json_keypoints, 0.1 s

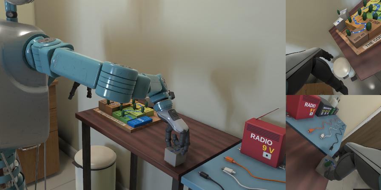R 344 -577 59, 0 0 -100, -17 -99 0, 30, tips 15 15 124, 16 77 125, 7 44 72. L 435 44 58, -17 0 -99, -99 0 17, 96, tips 15 12 123, 21 -106 124, 4 -106 125. Base. Camera -431 -1052 559, 73 60 -33, 64 -76 5
{"right": {"points": [343.2, -577.6, 178.8, 347.9, -552.6, 58.9, 339.5, -602.2, 58.7], "thumb": [15.3, 15.0, 124.2], "index": [15.5, 77.1, 125.4], "middle": [6.7, 43.6, 71.8]}, "left": {"points": [456.0, 43.5, 176.2, 378.2, 43.5, 68.0, 492.5, 43.5, 48.1], "thumb": [15.2, 12.0, 123.1], "index": [21.2, -105.6, 124.2], "middle": [4.1, -106.2, 125.3]}, "base": [0.0, 0.0, 0.000]}

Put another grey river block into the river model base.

{"right": {"points": [344.1, -576.3, 181.5, 347.6, -558.7, 61.5, 341.7, -593.5, 61.4], "thumb": [16.2, 30.9, 122.3], "index": [16.4, 60.2, 122.5], "middle": [6.7, 43.6, 68.8]}, "base": [0.1, 0.0, 0.000]}
